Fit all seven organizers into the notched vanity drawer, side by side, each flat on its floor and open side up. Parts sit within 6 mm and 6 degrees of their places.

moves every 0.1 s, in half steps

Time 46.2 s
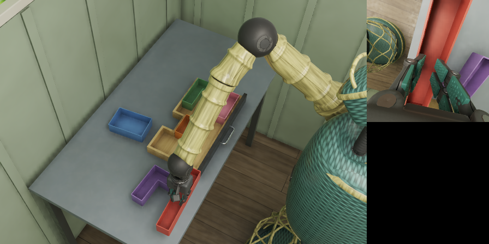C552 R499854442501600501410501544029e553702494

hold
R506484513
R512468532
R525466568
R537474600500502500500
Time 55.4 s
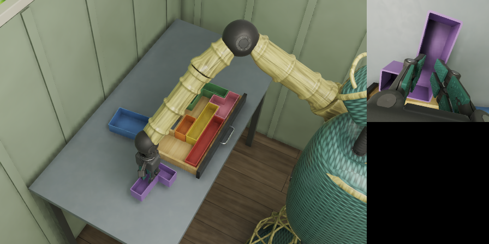C552 R469859468501600501416500553029e544718511

R500464500
R498478501e507494510
R500490500
hold
hold
hold
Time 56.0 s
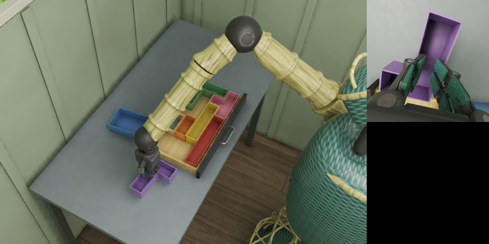C552 R469855468501600501416500554029e546715513

R505484511500516500500
R514470526500534500500
R531466554500556500500
R547474582500576500500
R552482599498588501500
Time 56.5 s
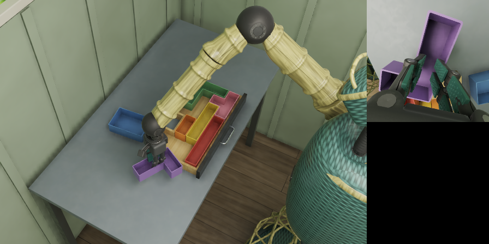C552 R476848482500600501450500587029e554706513

R556492607497590499500
R556498608499592498500
R556498608502592499500e537464503
R556498607502592499500e534470502
R558500607500592500500e529474500
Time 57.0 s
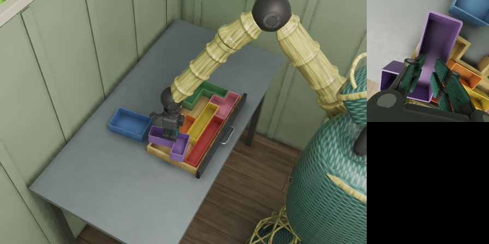C552 R492848512500600500535500594029e565695515

R558500607499592498500
R556500607501590497500
R556500607501590497500
R556500608502592499500
R558502607502592499500
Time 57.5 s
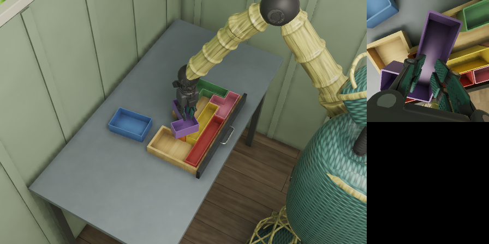C552 R507848541500600500594500533029e570690516

R556504607501590497500
R555508605501590497500
R551514597501584497500
R541522576501570497500
R527526549501550497500
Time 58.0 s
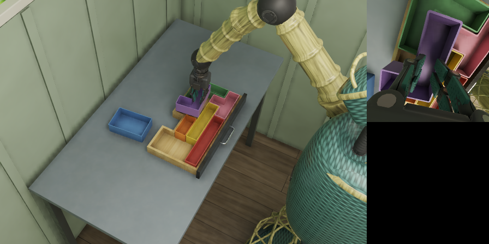C552 R520851566501600500592499460029e569693520

R511520524502526499500
R503512505502510499500
R500504500502502499500
hold
R499498498
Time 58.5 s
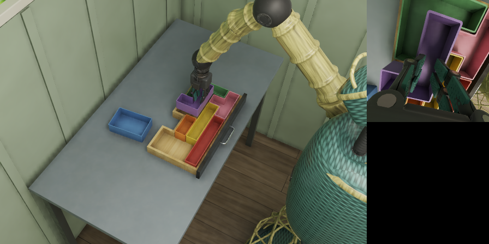C552 R521854568502600500588498452029e566695520

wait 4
R499498498
hold
hold
hold
R502510499
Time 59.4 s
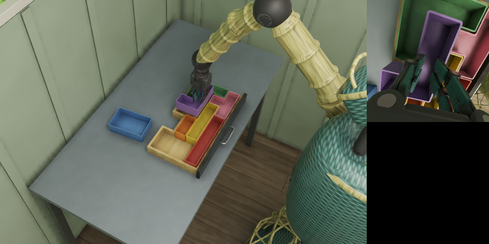C552 R521854567502600500588498453029e566695520

R502520499501502502500
R502522499
R503520501
R503524501
R500532500
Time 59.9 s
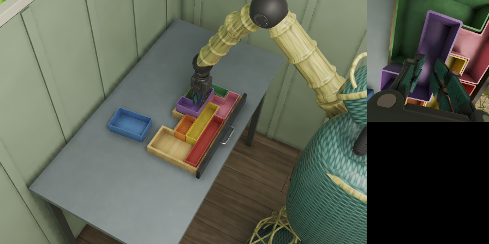C552 R521860567501600501588499452029e564699523

R499536498e489522525
R499536498e489522525
R500526500e490518516
R499516498e493512508
R499506498e497506503
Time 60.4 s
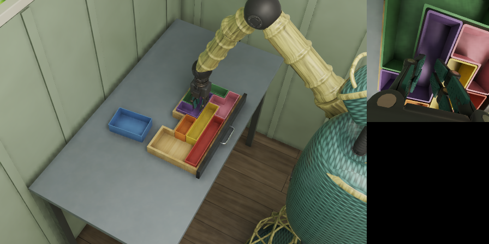C552 R521868568501600501588499452029e561704527

Re498502501
hold
hold
R499502498500500500490
R499502498500500500490
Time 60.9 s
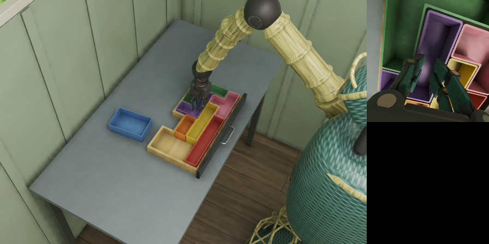C552 R521868567501600501588499452026e561704527

R499502498500500500490
R502500499500500500486
R502498499
hold
R499496498
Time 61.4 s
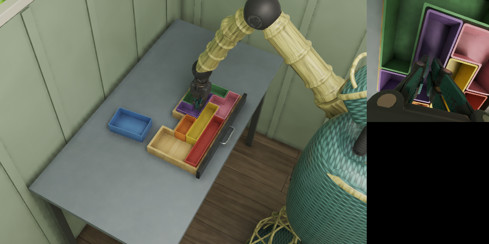C552 R521868567501600501588499452008e560704527

R500480500
R497458497500496500500
R476432491500474500500
R449420484500452500500
R418436474500438500500
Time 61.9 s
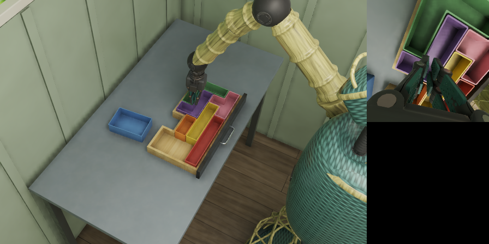C552 R514853565501600501597499474008e566696523

R393464468500432500500
R377484462500430500500
R374494461498430501500
R377498462498430501500
R378500464500430500500
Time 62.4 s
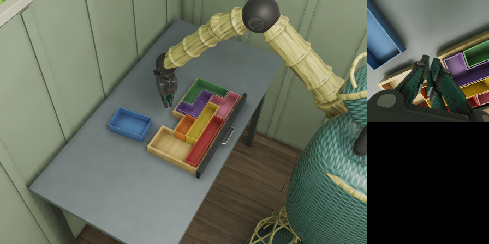C552 R481850555502600500592498539008e559703523

R377500462501430502500
R376502460499430503500
R380504463499432503500
R388510468501436502500
R410516473501448502500
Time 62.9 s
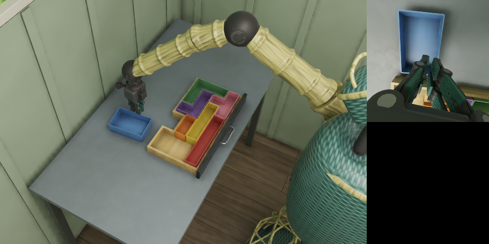C552 R449851545502600501551498586008e546721526

R438520480498464501500
R469518490499478503500
R488514497501488502500
hold
R499502498
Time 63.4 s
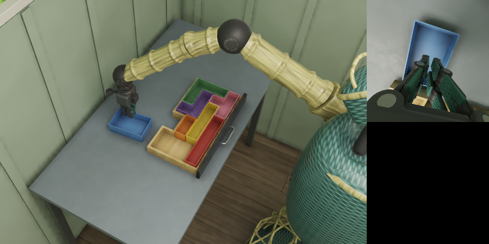C552 R443855543502600501538499593008e541730527

hold
hold
hold
hold
R502518499500500500540
R502536499500500500540
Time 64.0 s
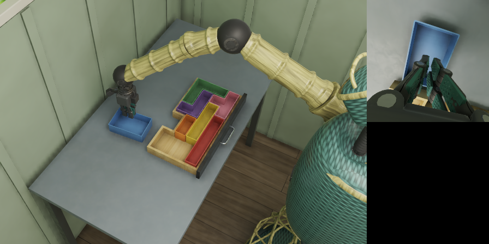C552 R443856543501600501538499592012e541731527

R500552500500500500540
R498556501500500500530
R501554497
R502544499
R502528499
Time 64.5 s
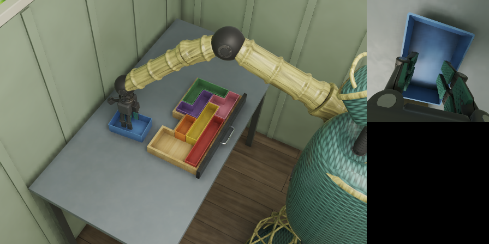C552 R443870543502600501538499592056e537739528

R500514500
hold
hold
hold
R502500499500500500527
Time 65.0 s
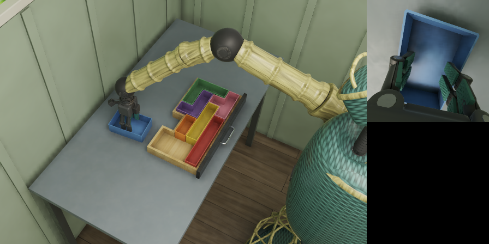C552 R443872543502600501538499592062e537740528

hold
hold
hold
hold
hold
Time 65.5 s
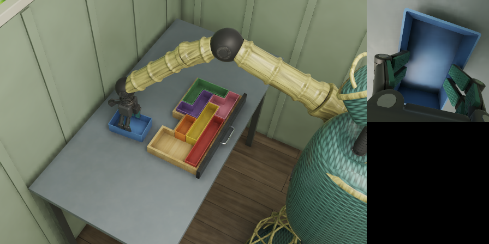C552 R443872543502600501538499592085e537740528

R500492500
R500478500
R499460498
R499444498e518468505
R502442499e518466505
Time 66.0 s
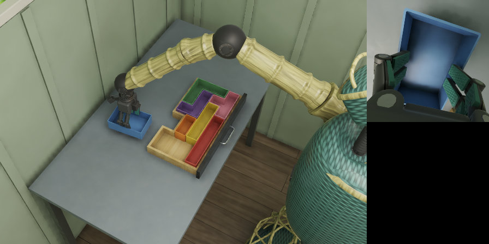C552 R443865543501600501538499593085e539736528

R503448501
R499462498
R499478498
R500490500
R500496500
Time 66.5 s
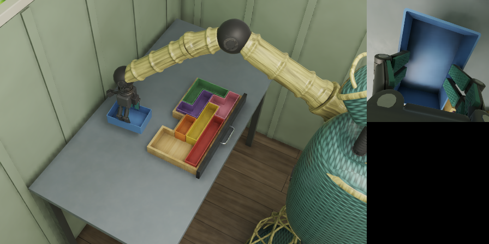C552 R443856543502600501538499592085e541730528

hold
hold
R508484494
R522472486
R551468468500504500500
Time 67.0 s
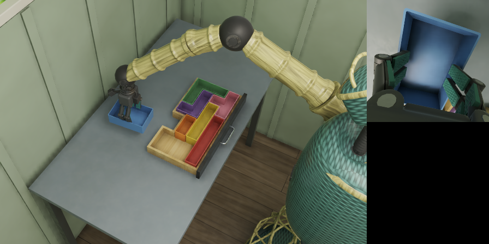C552 R447853541501600501538499592085e543727527

R577474451500506500500
R594482441500506500500
R601490436500506500500
R604496434499506498500
R604500434499506498500
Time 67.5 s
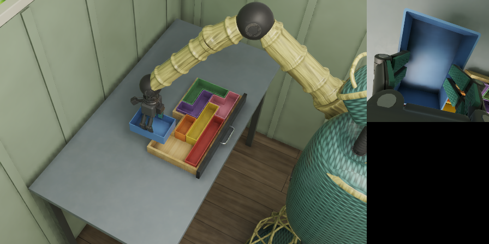C552 R473850525501600501544499590085e554706518

R601508438501506497500
R593516444501506497500
R569524457498504496500
R543528474498502496500e500500496
R519524489499502498500
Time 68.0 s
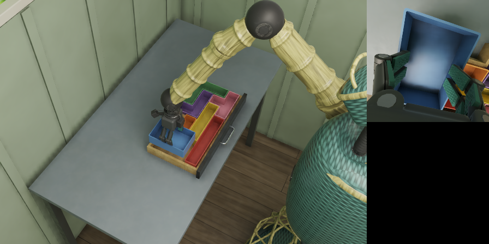C552 R491855514502600501548498588085e559698510

R505514496
hold
hold
hold
hold
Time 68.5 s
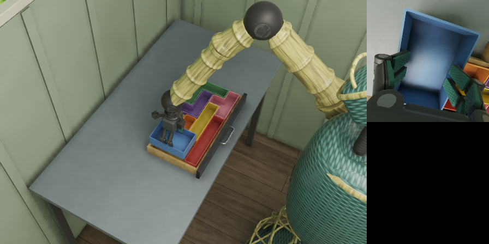C552 R491856514502600501548498588085e559699510

R500504500
R501510502
R501514502
R501514502
R504514500
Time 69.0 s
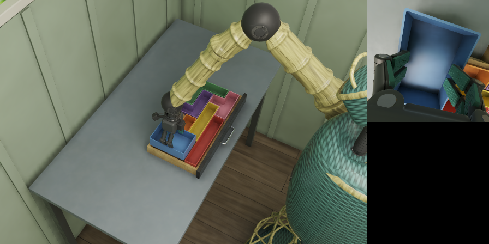C552 R492860514502600501548498588085e557701510

R506516499
R504524500
R500532500
R500536500
R500536500
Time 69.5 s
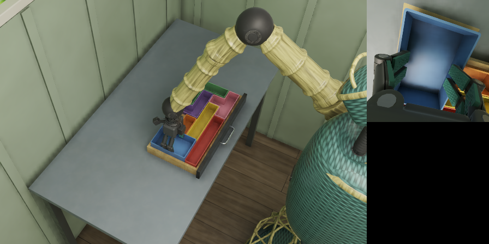C552 R492868514502600501548498588085e553705510

R500526500
R500516500
R500506500
hold
hold
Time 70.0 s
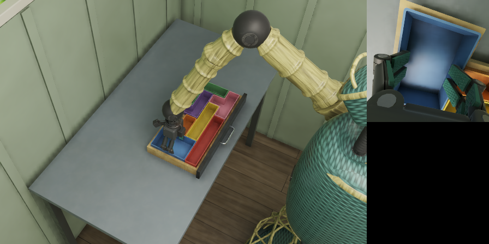C552 R492871514502600501548498588086e551708511

R500502500498500501490
R500502500498500501490
R500502500500500500490
R500500500500500500483
hold
